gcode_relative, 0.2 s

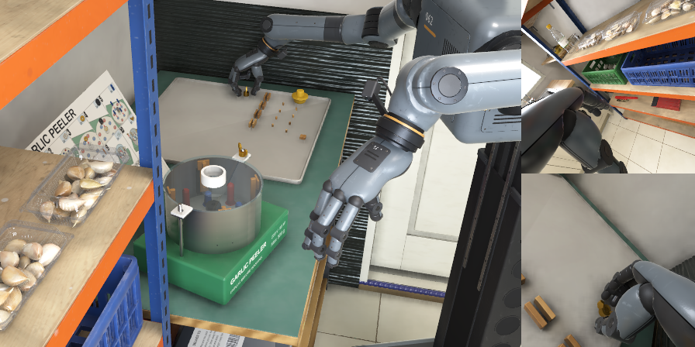R 376 -737 22, 0 0 -100, 99 -16 0, 27, tips 17 25 123, 25 69 125, 6 68 124, -13 40 67. L 427 431 384, -1 -1 -100, -87 -50 1, 96, tips 17 13 122, 29 -106 123, 6 -107 125, -18 -107 121. Base. Camera 690 1153 958, -16 -83 -54, -98 17 3

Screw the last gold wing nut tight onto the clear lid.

T1 G91 G1 X0.0 Y0.0 Z0.0 A0.0 B0.0 C0.0 S18.2
T1 M100 (thumb) 0.0 3.0 0.0
T1 M100 (index) -0.4 -3.8 0.0
T1 M100 (middle) 0.0 -4.1 0.0
